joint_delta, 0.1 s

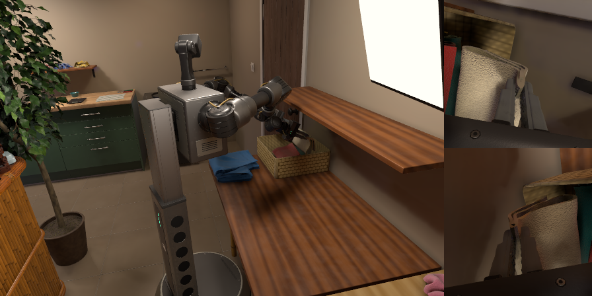R joints 101 -16 -135 81 -77 -38 126, 678 -68 218, 84 -30 -44, -42 14 -90, 9. L joints 89 30 -117 90 -7 -39 22, 750 151 218, 86 -25 -45, 43 -14 89, 9. Torso joints 796. Base. Camera -401 -1183 822, 41 82 -40, 88 -47 -6

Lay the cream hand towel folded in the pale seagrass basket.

R469505505460492460478496 L482485489470552496474497 B500500500
